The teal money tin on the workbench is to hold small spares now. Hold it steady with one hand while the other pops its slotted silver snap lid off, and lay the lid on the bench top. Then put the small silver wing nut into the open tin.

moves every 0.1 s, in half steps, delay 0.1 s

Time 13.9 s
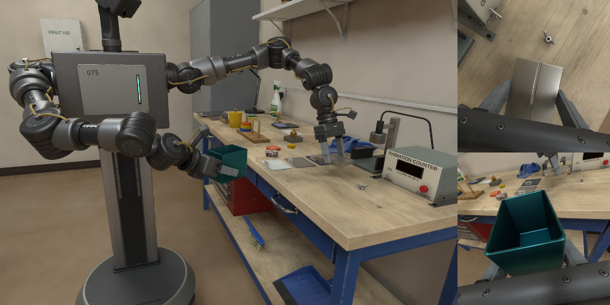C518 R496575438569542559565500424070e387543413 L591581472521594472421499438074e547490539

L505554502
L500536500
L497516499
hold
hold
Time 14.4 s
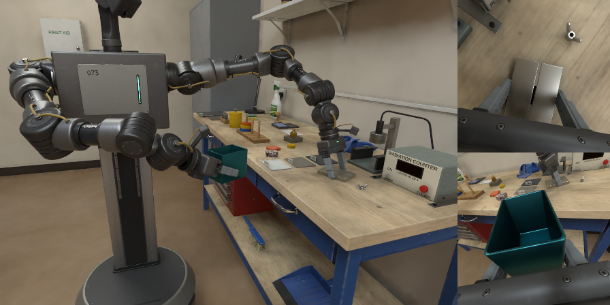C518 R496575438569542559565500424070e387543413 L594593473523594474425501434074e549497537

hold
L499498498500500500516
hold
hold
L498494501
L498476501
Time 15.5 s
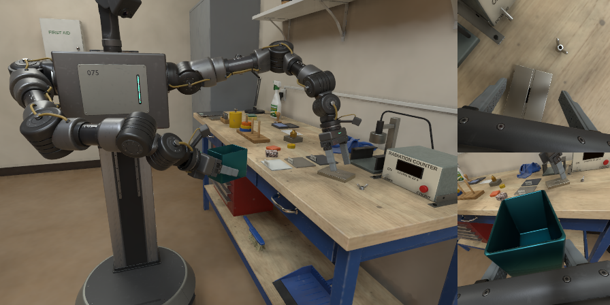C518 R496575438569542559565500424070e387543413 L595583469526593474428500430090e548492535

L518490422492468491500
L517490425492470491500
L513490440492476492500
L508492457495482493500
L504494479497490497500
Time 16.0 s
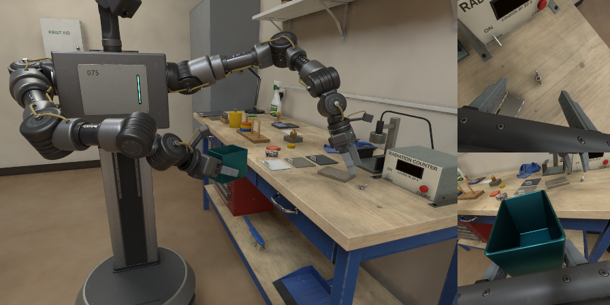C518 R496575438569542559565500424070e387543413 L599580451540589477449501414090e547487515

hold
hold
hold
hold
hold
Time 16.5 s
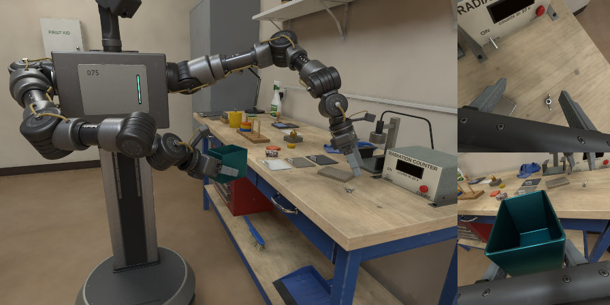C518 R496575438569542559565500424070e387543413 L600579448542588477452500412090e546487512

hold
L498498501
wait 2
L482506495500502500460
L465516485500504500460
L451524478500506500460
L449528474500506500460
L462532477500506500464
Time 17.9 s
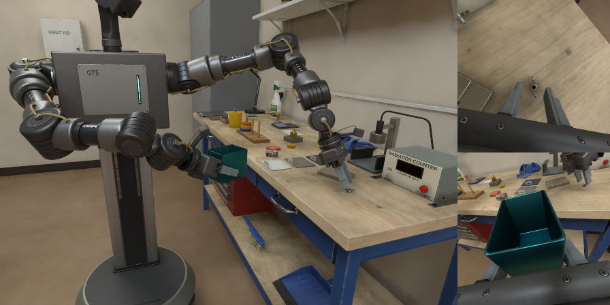C518 R496575438569542559565500424070e387543413 L590590441541588475448500415036e546490505

L505512496
hold
hold
hold
L499498503500500500464
hold
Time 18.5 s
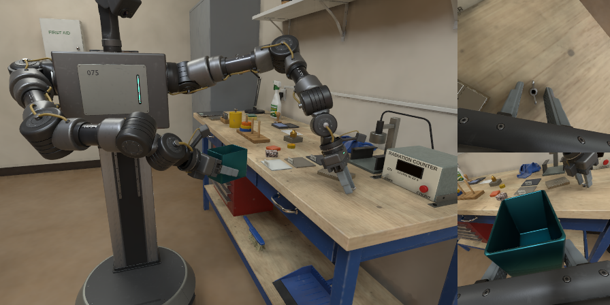C518 R496575438569542559565500424070e387543413 L591593440541588475448500415036e546492503

hold
hold
hold
hold
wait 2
L491474504
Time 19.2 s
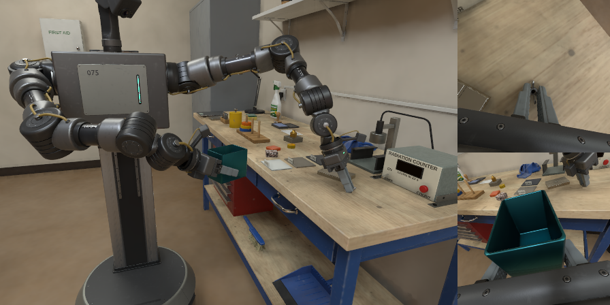C518 R496575438569542559565500424070e387543413 L591593441540588475448500415013e546492503

L482450508
L465428509500494504500
L448422512501486508500
L428424505500476511500
L415430500500468515500
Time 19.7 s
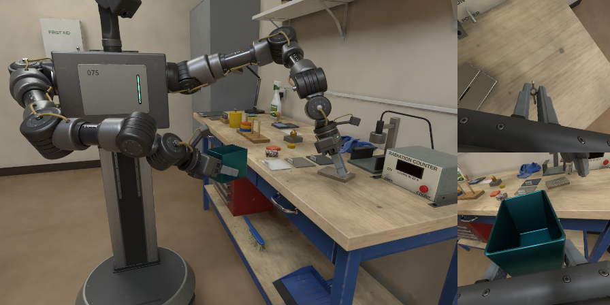C518 R496575438569542559565500424070e387543413 L583579442539589477453498412013e545484508

L407434497499464518500
L405434498500464520500
L406438500500464520500e477458486
L405440498500464520500e477462482
L405448498500462520500
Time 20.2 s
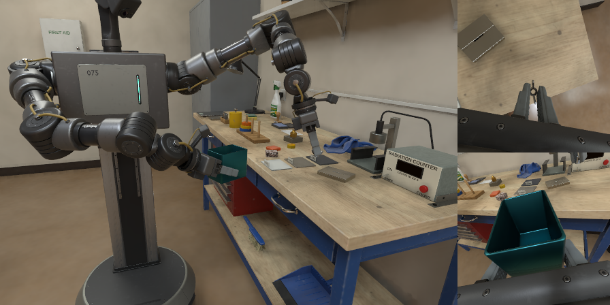C518 R496575438569542559565500424070e387543413 L561563442531594486482492402013e539472507

L406454495500462520500
L406462495500464520500
L404466496500464520500
L403472497500464520500
L404480496500464520500
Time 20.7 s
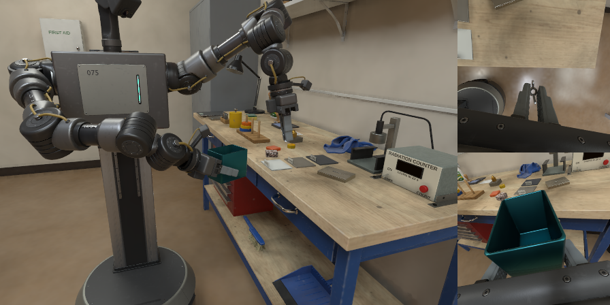C518 R496575438569542559565500424070e387543413 L538552441519598493515490402013e534463503

L404486494498464520500
L406492495498464520500
L404496496500464520500
L404500496500464520500
L404506494500464520500e500510480
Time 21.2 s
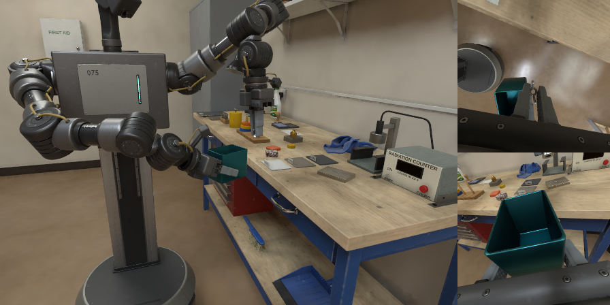C518 R496575438569542559565500424070e387543413 L515550440505600496545494411013e530459499

L409514492498466520500
L430540494498474516500
L455564496500482511500
L475580498
L490580498
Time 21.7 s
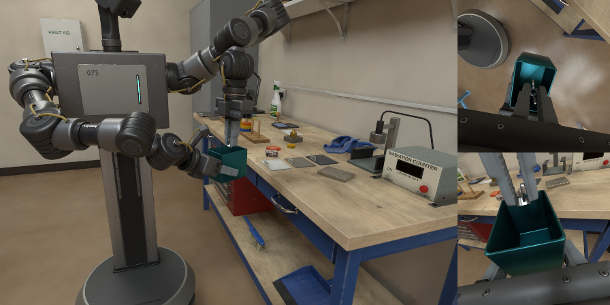C518 R496575438569542559565500424070e387543413 L497559439494600495565500424013e530464493

L497578499498500501500
L498572501
L499556503
L498536501
L498516501
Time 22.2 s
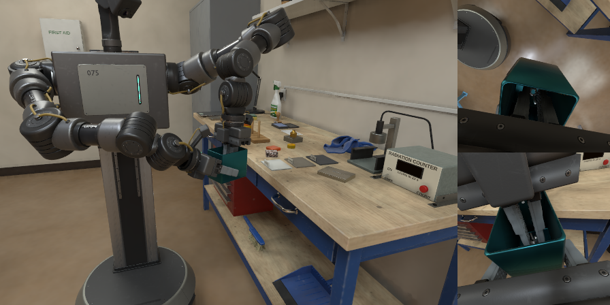C518 R496575438569542559565500424070e387543413 L497576439493600495565501424013e533474485

L498506501
hold
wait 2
L500498500500500500515
L500496500500500500508
hold
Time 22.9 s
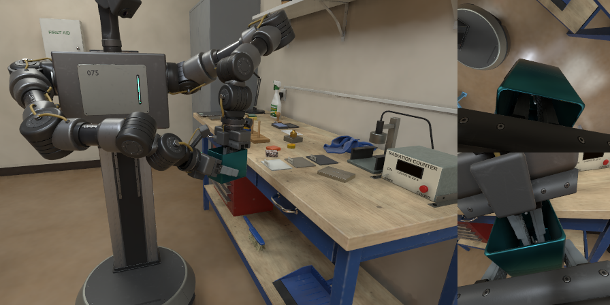C518 R496575438569542559565500424070e387543413 L497578439493600495565500424013e533475484

L498492501e503502503
L498478501
L498458501
L501434502
L498416501498500501500
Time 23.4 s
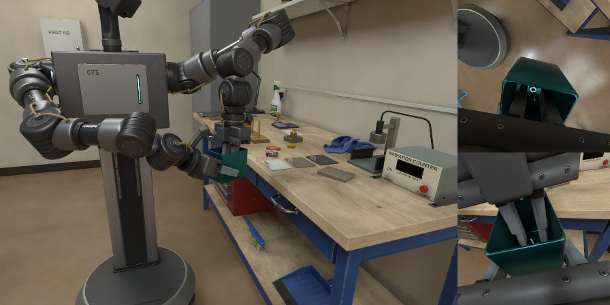C518 R496575438569542559565500424070e387543413 L497573438493600495565501424021e533473486

L495418498491500510500
L491432495486500517500
L493454494485500520500
L496470495489500514500
L496486495494500507500
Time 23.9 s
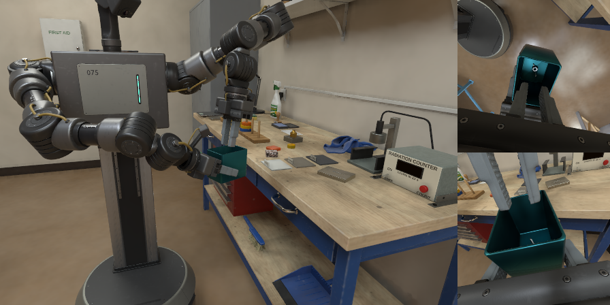C518 R496575438569542559565500424070e387543413 L496556438484598487565500424021e535467499

hold
hold
hold
L501500502
hold
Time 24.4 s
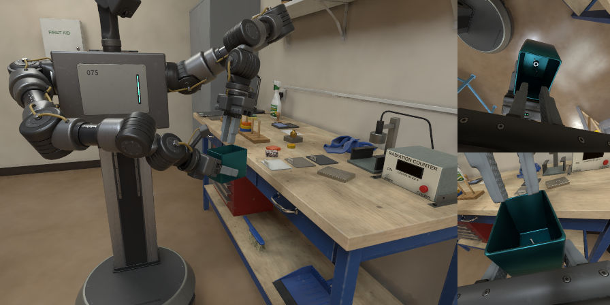C518 R496575438569542559565500424070e387543413 L495554437481597484565500424021e536468502

hold
L498500501
hold
hold
hold
L500502500498500501540
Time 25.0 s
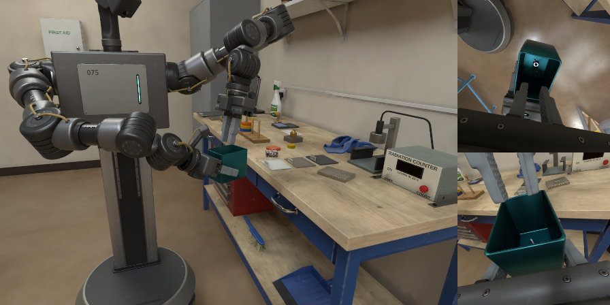C518 R496575438569542559565500424070e387543413 L495554437481597484565500424021e536468502

L500502500498500501540
L498502501501500502540
L498502501500500500540
L498502501500500500540
L498504501498500501540
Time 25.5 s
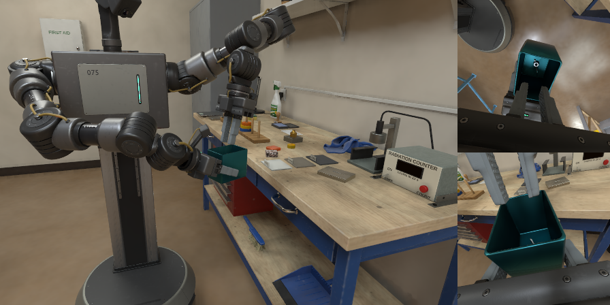C518 R496575438569542559565500424070e387543413 L495555437480597484565501424021e537469502

L497510499497500503540
L497518499495500504540
L497526497494500507530e518534507
L497530497492500508500
L495532498493500509500
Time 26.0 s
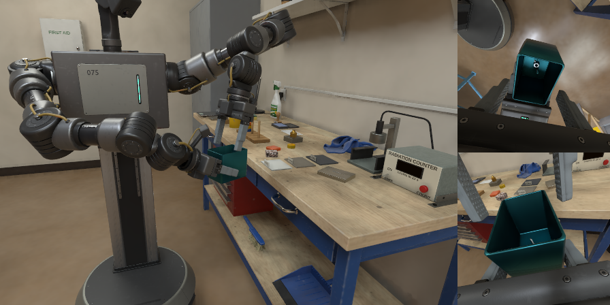C518 R496575438569542559565500424070e387543413 L495558437477596481565500424088e539473503

L495528498492500508500
L495518498
L497506499
hold
hold
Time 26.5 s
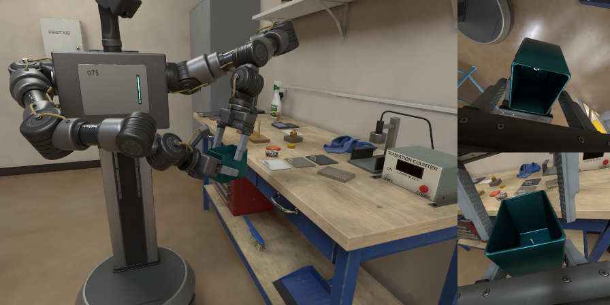C518 R496575438569542559565500424070e387543413 L494564436473593477565500424090e542479504

hold
L500500500500500500468
hold
hold
hold
hold
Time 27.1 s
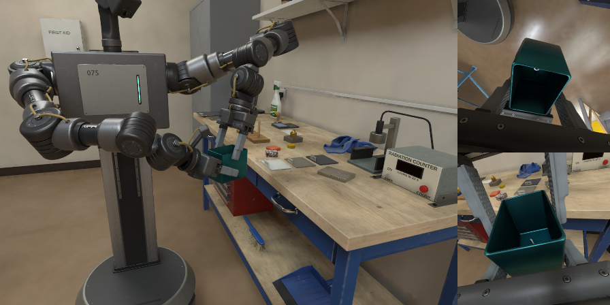C518 R496575438569542559565500424070e387543413 L494564436473593477565500424070e542479504

hold
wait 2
R498498501499500498540 L500498500
R497496499 L501498502
L501496502
R494498496 L502494504
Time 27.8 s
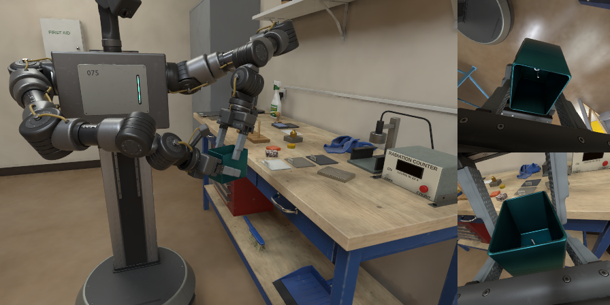C518 R496574438569542559565500424095e387543413 L494564436473593477565500424070e542479504

R487494490 L515486513
R476488480 L530478524500498500500
R465478469 L555474531500492500500
R457472466 L577478532500486500500
R462476468 L595490524500478500500
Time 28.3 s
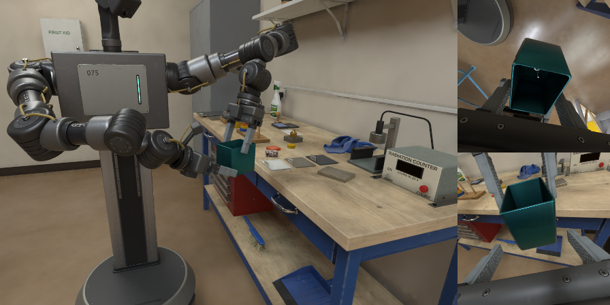C518 R491571433569542559565500424110e383542409 L502560441473593476567500426070e544479512

R471484478e478498485 L605504515502472499500
R485490487e491500495 L611512508501468497500e514538542
L611516508501468497500
L611514508501468497500
L611514510502468499500
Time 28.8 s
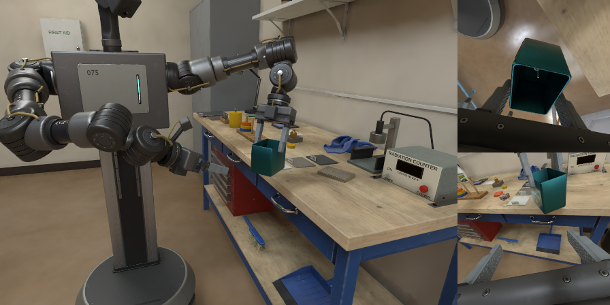C518 R486568429569542559565500424110e377542406 L529562445480594471583500445070e547488525

L608512507500468500500
L608516507499468498500
L599522507501472497500
L586532508501478497500
L560542507501486497500
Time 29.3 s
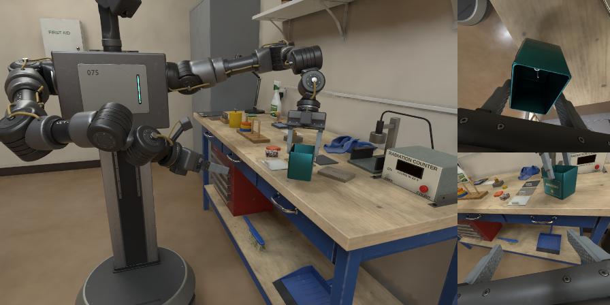C518 R486568429569542559565500424110e378542406 L555567447488594468594501467070e548492529

L535550505
L517544504
L505532502
L500514500
hold
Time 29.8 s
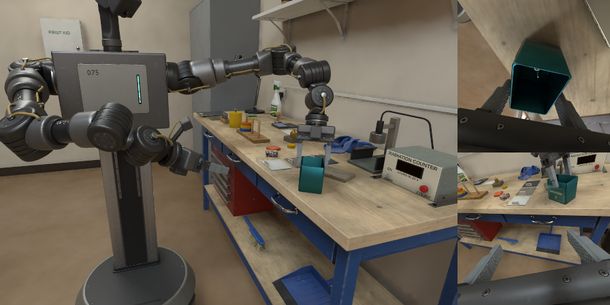C518 R486568429569542559565500424110e378542406 L562577447490594467596500471070e549495528

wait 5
R499500498
hold
hold
hold
L500502500500500500540
L500500500
hold
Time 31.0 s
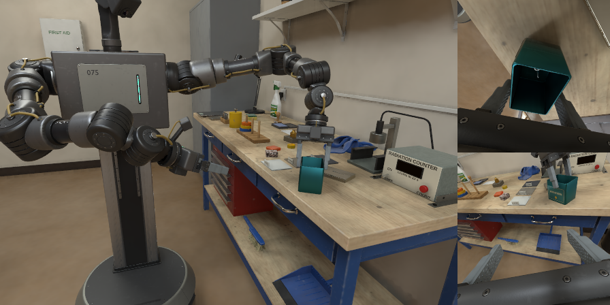C518 R486568429569542559565500424110e378542406 L562577448490594467596500471070e549496527

L501494502
R498500501 L500480504
L501462508
L504440514e497494519
L504422520
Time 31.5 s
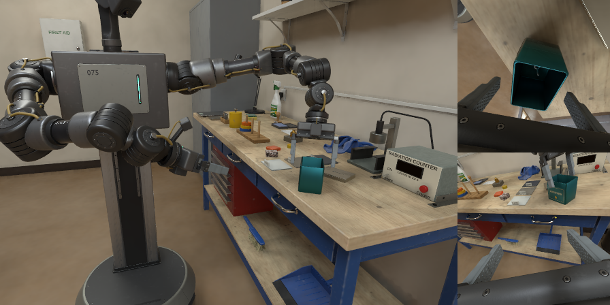C518 R486569429569542559565500424110e377542406 L562574448490594467596500471110e549495529

L505414522
L505414522
L503432516e491464508
R500500500 L502452510e491464504
L502474505e494474501
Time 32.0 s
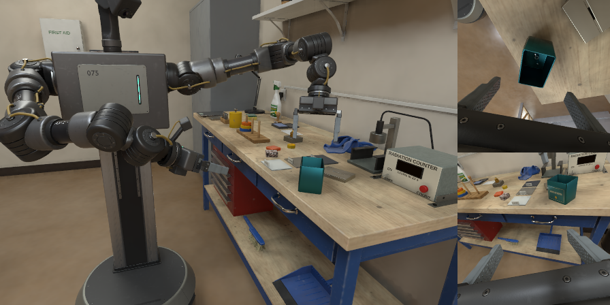C518 R486568429569542559565500424110e377542406 L563555453490594467596500471110e547490534

hold
hold
hold
hold
hold
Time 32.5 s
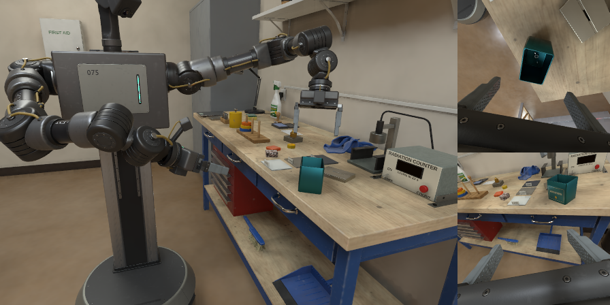C518 R486569429569542559565500424110e378542406 L564552454490594467596500471110e547487534

L498498501
L497498499
hold
hold
hold
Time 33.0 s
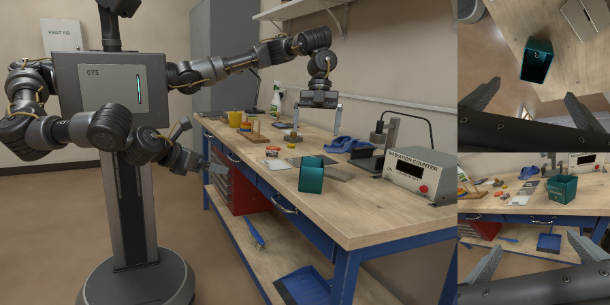C518 R486569429569542559565500424110e378542406 L563552454490594467596500471110e547487534

hold
hold
hold
hold
hold
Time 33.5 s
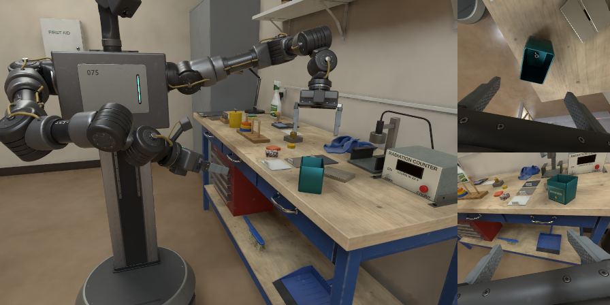C518 R486569429569542559565500424110e378542406 L563552454490594467596500471110e547487534

done
